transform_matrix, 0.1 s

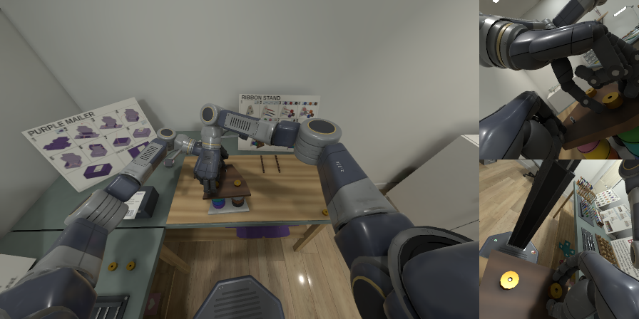R 445 27 165, 0 0 -100, -93 36 0, 31, tips 15 24 124, 24 69 125, 7 70 125, -10 40 66, -22 39 60. L 538 -14 155, -15 -57 -81, 21 78 -59, 0, tips 21 -44 80, 17 -47 124, 6 -44 75, -10 -40 66, -23 -38 59. Base. Camera 110 -10 644, 67 -10 -73, -15 -99 0
right matrix: -0.362 -0.932 -0.001 0.445 -0.932 0.362 -0.003 0.027 0.003 -0.001 -1.000 0.165; gripper: 0.031; thumb: 0.015 0.024 0.124; index: 0.024 0.069 0.125; middle: 0.007 0.070 0.125; ring: -0.010 0.040 0.066; little: -0.022 0.039 0.060
left matrix: -0.965 0.211 -0.155 0.538 0.262 0.782 -0.565 -0.014 0.002 -0.586 -0.810 0.155; gripper: 0.000; thumb: 0.021 -0.044 0.080; index: 0.017 -0.047 0.124; middle: 0.006 -0.044 0.075; ring: -0.010 -0.040 0.066; little: -0.023 -0.038 0.059
base: 0.000 0.000 0.000

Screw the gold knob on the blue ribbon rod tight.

right matrix: -0.365 -0.931 0.003 0.447 -0.931 0.365 -0.009 0.026 0.007 -0.006 -1.000 0.164; gripper: 0.030; thumb: 0.015 0.025 0.124; middle: 0.007 0.068 0.125; little: -0.021 0.039 0.060
left matrix: -0.966 0.210 -0.154 0.538 0.260 0.794 -0.550 -0.015 0.007 -0.571 -0.821 0.142; index: 0.019 -0.037 0.120; ring: -0.010 -0.041 0.066
